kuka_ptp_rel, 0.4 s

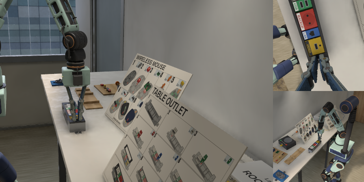R joints -37 28 -47 138 46 29 43, 347 -31 64, 0 0 -100, 100 -3 0, 8. Torso joints 377. Base. Camera 142 -1212 502, 34 90 -27, 94 -34 3

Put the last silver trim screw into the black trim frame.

PTP_REL {A1 -8.46, A2 5.70, A3 -10.21, A4 -0.02, A5 9.74, A6 5.81, A7 40.30}
GRIP(0.0)
